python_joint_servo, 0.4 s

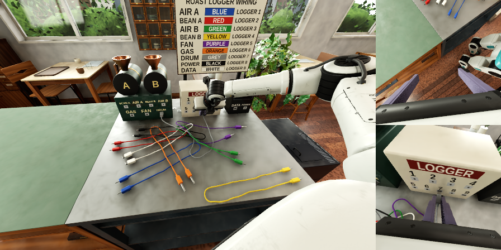R joints 106 57 -122 97 -122 56 76, 620 -399 892, 57 -23 -79, -37 -93 0, 16. L joints 94 97 -68 121 -70 98 -22, 327 392 1021, 16 -20 -97, -77 -64 0, 128. Torso joints 323. Base. Head -29 40. Camera 144 -41 1301, 67 -37 -64, -49 -87 0
right.servo_j([1.856, 0.991, -2.126, 1.685, -2.133, 0.973, 1.329])
right.gripper.move(0.016)
left.servo_j([1.642, 1.694, -1.190, 2.117, -1.226, 1.716, -0.381])
left.gripper.move(0.128)
torso.move(0.323)
base.move(0.000, 0.000, 0.000)
head.move(-0.506, 0.700)

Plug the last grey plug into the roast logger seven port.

right.servo_j([1.843, 0.971, -2.118, 1.635, -2.114, 0.955, 1.301])
right.gripper.move(0.000)
left.servo_j([1.641, 1.692, -1.190, 2.116, -1.227, 1.716, -0.380])
